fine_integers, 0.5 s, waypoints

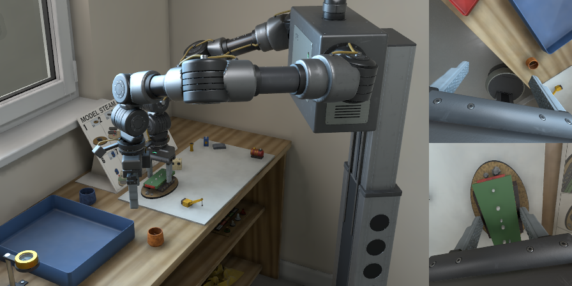R 551 -285 53, 0 0 -100, 86 -52 0, 68. L 612 215 276, 0 0 -100, 0 -100 0, 110. Base. Camera 529 1555 1034, -9 -90 -42, -100 9 0
55117,-28518,5322,27349,15409,-2,6752,61152,21493,27582,31415,0,-2,11000,0,0,0

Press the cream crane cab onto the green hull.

53139,-33119,8529,26205,17254,18,6752,61124,21485,27590,31417,-1,21,11000,9,0,4
